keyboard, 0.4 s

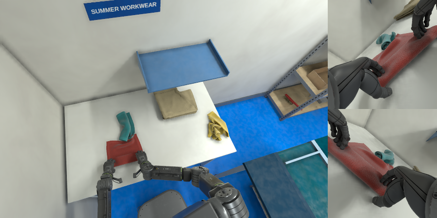R -105 1196 239, -15 98 11, -35 -16 92, 40, tips 13 13 105, 17 66 105, 4 66 105, -10 67 102, -23 68 92. L -266 1194 189, 2 99 17, 17 16 -97, 40, tips 13 -14 104, 18 -66 105, 3 -66 105, -11 -66 102, -23 -67 92. Base. Camera 1214, 5 88 47, 100 -6 0

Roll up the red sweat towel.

R> a2 r1 w7 x15 thumb 0 5 0 index 0 -5 0 middle 0 -5 0 ring 0 -5 0 little 0 -4 0 L> a1 r1 w8 x15 thumb 0 -4 0 index 0 5 0 middle 0 5 0 ring 0 5 0 little 0 7 0
